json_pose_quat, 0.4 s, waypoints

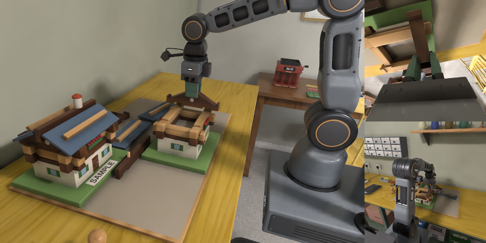R 446 -16 1029, 0 -10 -100, 0 -100 10, 23. Base. Camera 254 710 1289, 26 -86 -44, -95 -32 6
{"arm": {"position": [0.446, -0.016, 1.029], "rotation": [0.048, 0.999, 0.002, 0.000], "gripper": 0.023}, "base": [0.000, 0.000, 0.000]}

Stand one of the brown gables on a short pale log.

{"arm": {"position": [0.446, -0.016, 1.022], "gripper": 0.000}, "base": [0.000, 0.000, -0.001]}
